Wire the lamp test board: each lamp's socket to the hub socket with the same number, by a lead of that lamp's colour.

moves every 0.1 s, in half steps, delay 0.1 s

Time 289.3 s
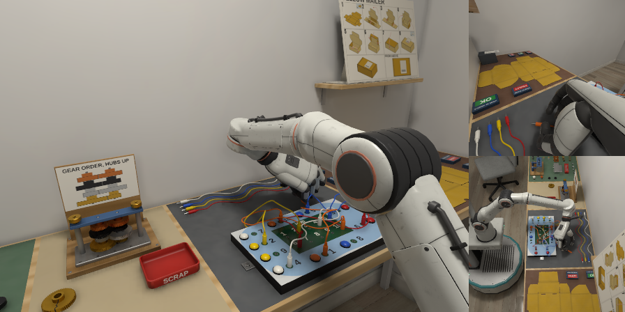C518 R551596457520583552593500464009t524545654i525588657m509562605r486557594l470556585e548533338

R511530517502502501500
R504534505
R501528498
R499520497
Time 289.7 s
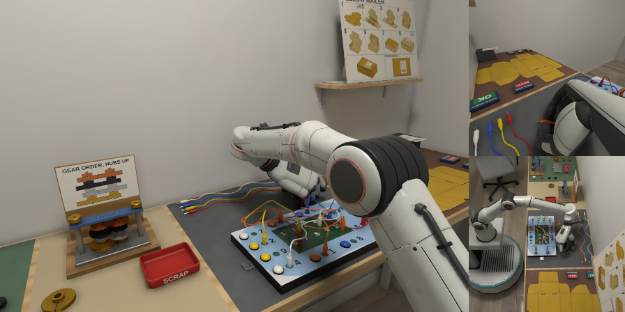C518 R553603461520583552593500463009t524545654i525588657m509562605r486557594l470556585e548537342

R499510497
hold
Rt500503500i500498500
Rt500505500i500496500
hold
Ri500496501
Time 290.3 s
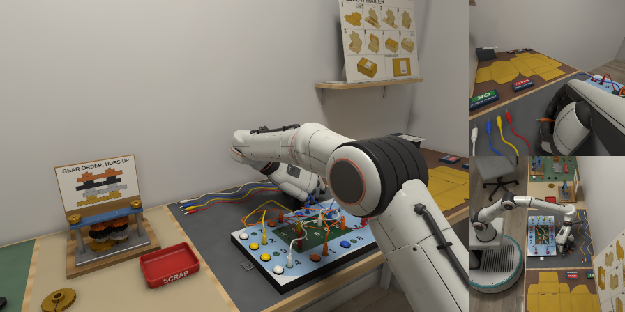C518 R553605461520583552593500463005t525547654i526586656m509562605r486557594l470556585e547537342

Rt499502501i500496501
Rt499502501i500496501
Rt499503500i500495500
Rt499504500i500495500
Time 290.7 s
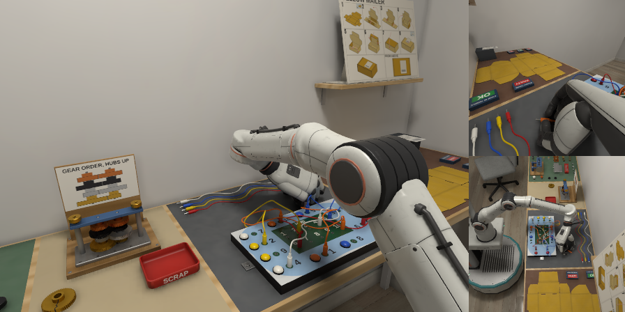C518 R553605461520583552593500463000t525550655i526582657m509562605r486557594l470556585e547537342

Ri500495500
Rt499504500i500495500
Rt499501499i500498499l500500499
Rt500504498i501496498m500500497r500500497l500500497
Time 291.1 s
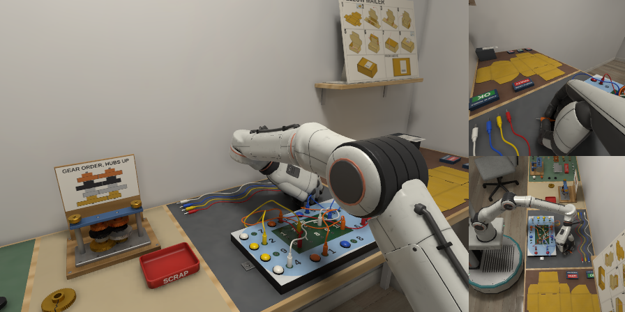C518 R553604461520583552593500463000t525553655i526578657m509562605r486557594l470556585e547537342

Rt500507497i501494497m500499495r500500496l501500496
Rr500500496l501501496
Rm500500495r500500496l501501496
Rm500500495r500500496l501501496
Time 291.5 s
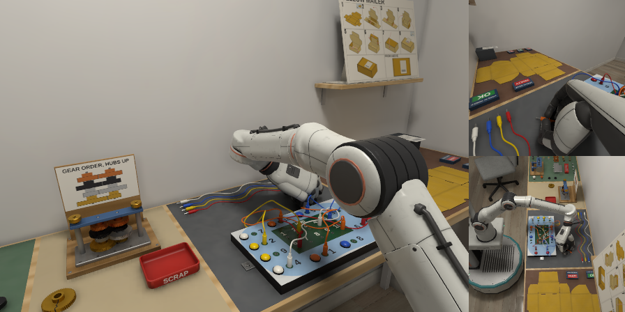C518 R553605461520583552593501463000t525553654i526577656m509561601r486557590l470556581e547537342

Rr500501496
Rm500500496r500501496l500501497
Rm500500496r500501496l500501497
hold
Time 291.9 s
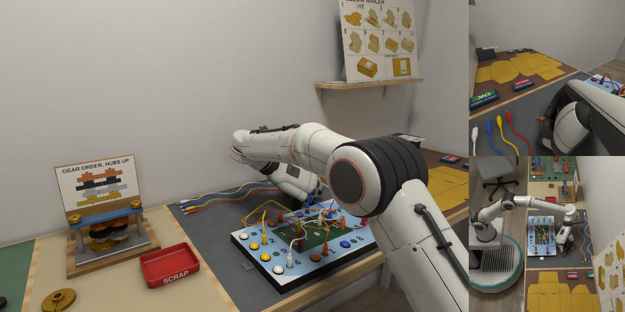C518 R553605461520583552593501463000t525553655i526577656m509561595r486558585l470557577e547537342

Rm500501496r499501497l500501497
hold
Rm500502498r499502498l500501498
hold
